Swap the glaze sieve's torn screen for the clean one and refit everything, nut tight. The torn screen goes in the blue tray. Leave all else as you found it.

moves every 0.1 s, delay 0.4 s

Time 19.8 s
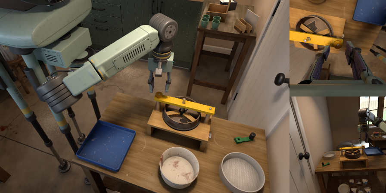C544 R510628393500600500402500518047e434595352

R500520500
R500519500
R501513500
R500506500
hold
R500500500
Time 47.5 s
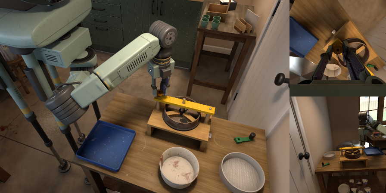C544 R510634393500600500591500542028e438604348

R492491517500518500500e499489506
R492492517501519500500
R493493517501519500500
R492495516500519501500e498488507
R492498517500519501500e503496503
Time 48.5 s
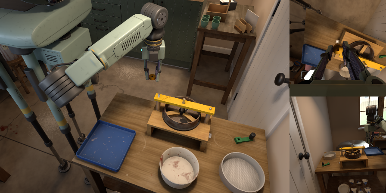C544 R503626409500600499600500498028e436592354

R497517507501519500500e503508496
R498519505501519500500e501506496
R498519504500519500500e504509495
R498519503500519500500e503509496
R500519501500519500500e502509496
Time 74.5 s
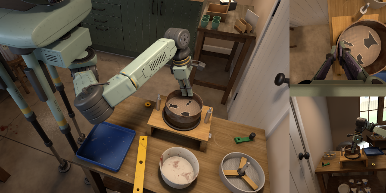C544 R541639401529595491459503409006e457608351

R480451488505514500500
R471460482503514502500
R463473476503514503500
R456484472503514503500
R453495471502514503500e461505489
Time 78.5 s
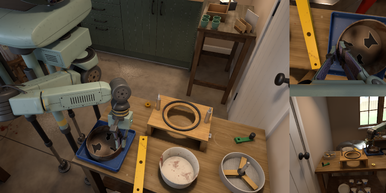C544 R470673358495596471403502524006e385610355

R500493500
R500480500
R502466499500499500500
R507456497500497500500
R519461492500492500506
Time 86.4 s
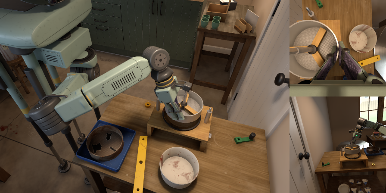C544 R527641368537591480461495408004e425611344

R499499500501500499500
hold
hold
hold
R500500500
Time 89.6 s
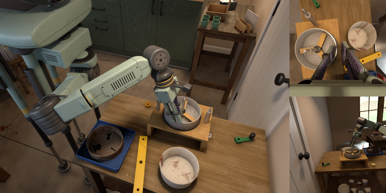C544 R525640367535592481453499412022e425611344

R483514488504517503500
R483514488504517503500
R482513487504517502500
R482513487504517502500
R483513488504517503500
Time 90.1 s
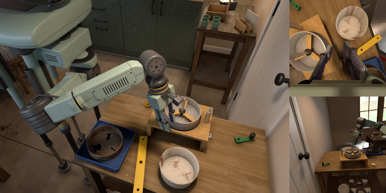C544 R516644360525595481428505431037e419611345

R484513488503518503500
R483513487503518503500
R482513487502518502500
R483513488502517502500
R484513488502517503500
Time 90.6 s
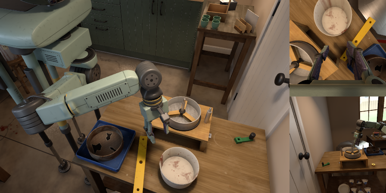C544 R507651353515597482410506457052e412612345

R484513488501517503500
R483513488500517503500
R484511489500514502500
R486511489500510501500
R490508492500506501500
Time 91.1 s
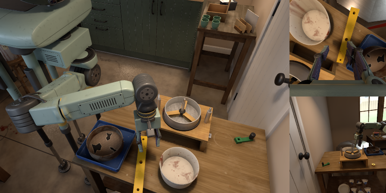C544 R498658346504598483401503489052e407612346

R495504497
hold
hold
hold
R501509500
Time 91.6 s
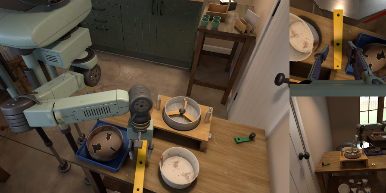C544 R491663341498599483400500509052e402612348

R501519500
R501527500e499517495
R500528500e498518495
R500524500e498512497
R500516500
R500509500
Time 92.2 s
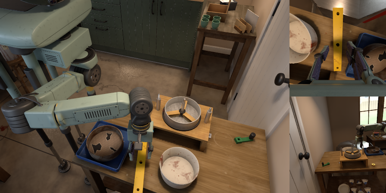C544 R491667341498599483400500509052e402614347

hold
hold
R500499500500500499472
hold
hold
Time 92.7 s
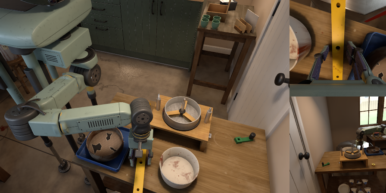C544 R491678341498598483400500509052e402620346

hold
hold
hold
hold
hold
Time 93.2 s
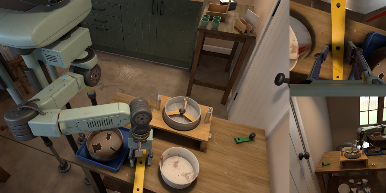C544 R491678341499599483400501509052e401620346

hold
hold
hold
hold
R500487500
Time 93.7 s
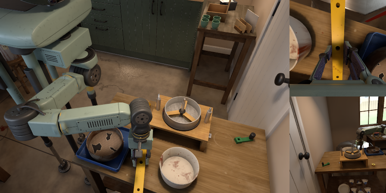C544 R491678341499599483400501509034e401620346

R500472500
R499458500
R500449500
R501449501500498501500
R503453503501494501500
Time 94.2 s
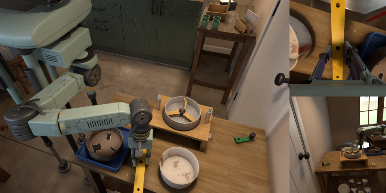C544 R491676341499599483400501509034e401619346

R508461508501488501500
R513469513501484500500
R518477517501483500500
R521481521502482501500
R522484522501481501500e525498496
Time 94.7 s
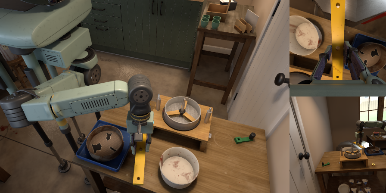C544 R491651342499599483400500505034e403608349

R523485523501481500500
R523486523501482499500
R523486523501482499500
R524485524501481500500
R524485524500481500500
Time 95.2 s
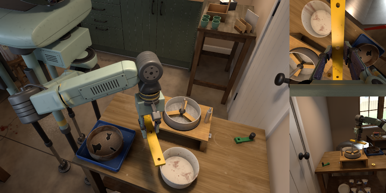C544 R501638352503599486404499472034e413604348

R523486523500482499500
R523485523500482499500
R523485523500482499500
R523485523500482499500
R523486523500481498500
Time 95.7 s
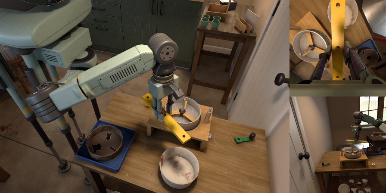C544 R512631363507599489417500444034e427601348

R522488523499482498500
R521497522499482498500
R519507519499484499500
R512517512500489499500
R505520505500494499500
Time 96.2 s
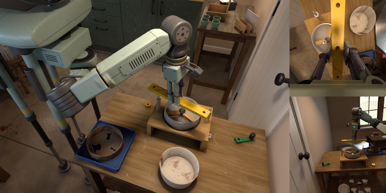C544 R525624375512599492441501420034e441599351

R501514501
hold
hold
hold
R500500500
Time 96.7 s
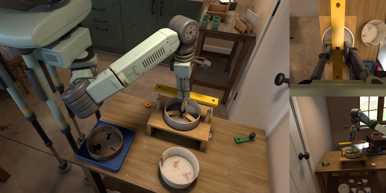C544 R534627385516599495465501406034e449602351

R500502500
R500504500
R500505499
R500505500
R500505500
R500505500
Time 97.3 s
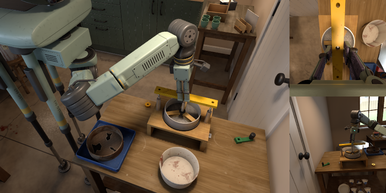C544 R534629385516599495465501406034e449603351

R500505500
R500505500
R500505500
R500505500e500506498
R500506500
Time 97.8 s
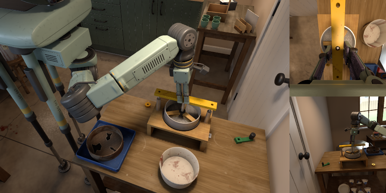C544 R534632385516599495465501406034e448604350

R500506500
R500505500
R500505500
R500505500
R500506500
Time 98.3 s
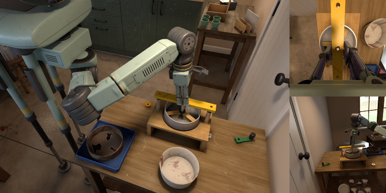C544 R534636385516599495465501406034e448606349

R500506500
R500504500
hold
hold
R500501499500500500518
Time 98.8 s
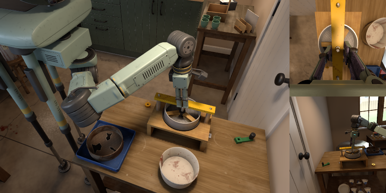C544 R534638385516599495465501406034e448608349

hold
hold
hold
hold
hold
R499493501
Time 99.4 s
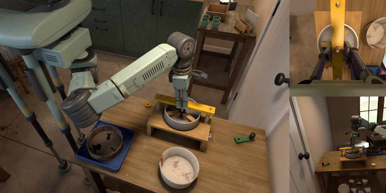C544 R534639384516599495465501406036e448608348

R499482501
R494476506500499500500
R484479516500498501500
R474486525500497502495
R466492532500496503500
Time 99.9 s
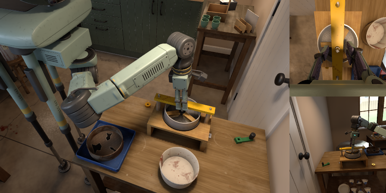C544 R534638384516599495465501406052e448608349

R463496535501496504500
R462498536501496505500
R461502537501496505500e496496500
R462511536501496504500
R467523532501495504500
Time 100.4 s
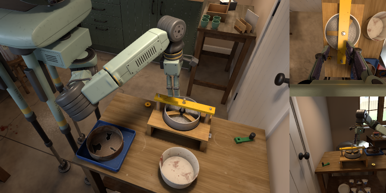C544 R523629394514599495469500405047e445602350

R473536525501495504500
R482545517502496504500
R490550509502496505500
R496552504502496504500
R499551501502496503500
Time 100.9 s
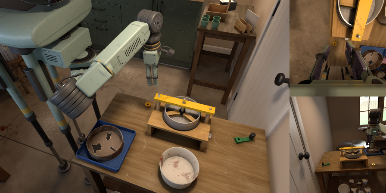C544 R505632411509600497476499403047e442600350

R499544500501496503500e506525493
R499532500
R500520501
R500508500
hold
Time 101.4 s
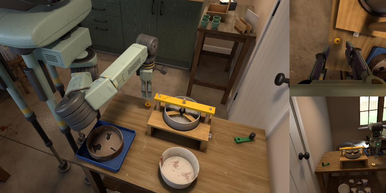C544 R499657418502600499483499401047e444611346

hold
hold
R500511500
R501522500501500500500
R501524501
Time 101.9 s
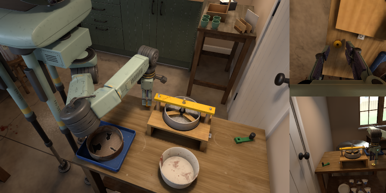C544 R498669418500600500486500401047e445616345

R500519500
R499510500
R500504500
hold
R500500500500500499473
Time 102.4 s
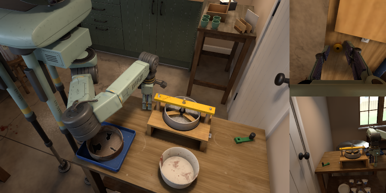C544 R499677418499600501486500401047e446619344

hold
R500499500500500500500
hold
R500500500
hold
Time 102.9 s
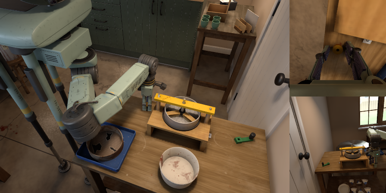C544 R499679418500600501486501401047e445620344

hold
hold
hold
hold
R500489500500499500500
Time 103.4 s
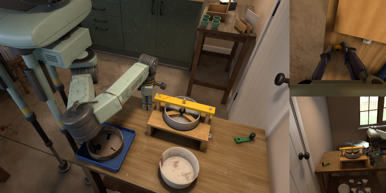C544 R499679418500600501486501401028e445620344

R500478500500497500500
R500474500500492500500
R500476500500487500500
R500478500500483500500
R500477500500481501500
R501478500500482501500
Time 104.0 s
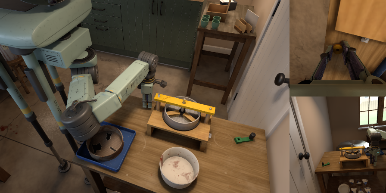C544 R499676418500600501487501401028e445619345

R500478500500482500500e502492503
R500478500500482500500e498484504
R500477500499482500500e500486504
R500478500499482500500e503493503
R500478500500482500500e501492503
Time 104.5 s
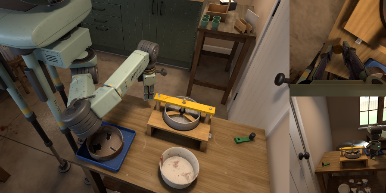C544 R499663418500600501515501401028e447617345

R500478500500482500500e497485504
R500478500500482500500e500489504
R502478498500482501500e505495503
R503479495500482501500e501494502
R503480492500482500500e496490503
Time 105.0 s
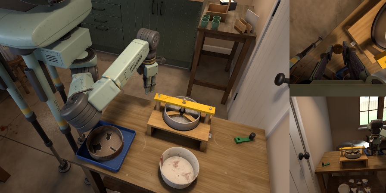C544 R499650418500600500550500413028e447611347

R504481490500482500500e497494502
R506483488500482500500e497495501
R507485486500482500500e494493502
R507487483500482500500e491492502
R508490482500482500500e492494501
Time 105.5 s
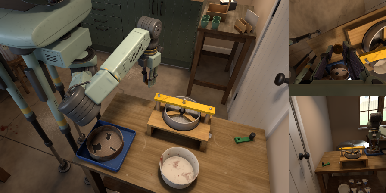C544 R499639416499600500574501432028e446606349

R509493481499482500500e497500499
R509494480499481500500e498501499
R509494480500481500500e495498500
R509494481500482500500e493494501
R509497481500483499500e493495501
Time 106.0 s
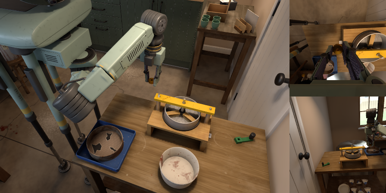C544 R503630408499600501593501463028e443603349

R509501482500485499500e496501499
R506509488500489500500e495501499
R503515494499493500500e492497500
R501511498e491496500
hold
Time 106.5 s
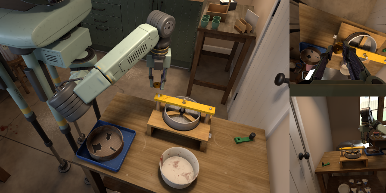C544 R508628397499600500600501497028e441602349

hold
hold
R500500500
R500502499501500500500
R500504499
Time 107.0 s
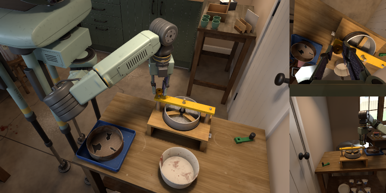C544 R510632394500600500600500508028e438601349

R500505500
R500505500
R500505500
R499505500
R499505500
R500504500
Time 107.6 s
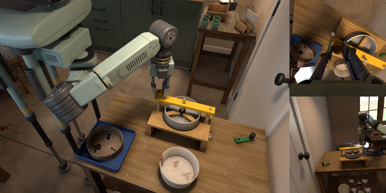C544 R510634394500600500600500508028e438603349

hold
hold
R500501501500513500500
R500501501500527500500
R500501501500539501500
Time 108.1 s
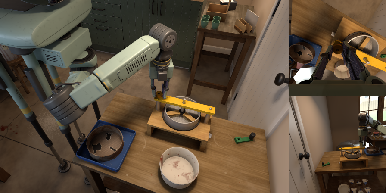C544 R510636393500600500600500508028e437604348

R500501501500547501500e491483508
R500501501500551500500e495491504
R500501501500551501500e500498501
R500501501500551501500e502502499
R500501501500551501500e500500500
